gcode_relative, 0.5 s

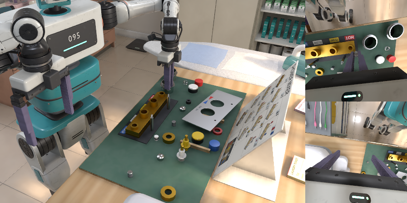R 371 -276 269, 0 0 -100, -21 98 0, 128. L 330 303 84, 1 0 -100, -21 98 0, 14. Base. Camera 944 -594 762, -50 65 -57, 79 62 0

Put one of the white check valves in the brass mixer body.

T2 G91 G1 X-13.6 Y-21.4 Z0.6 A0.0 B0.0 C0.0 S0.0
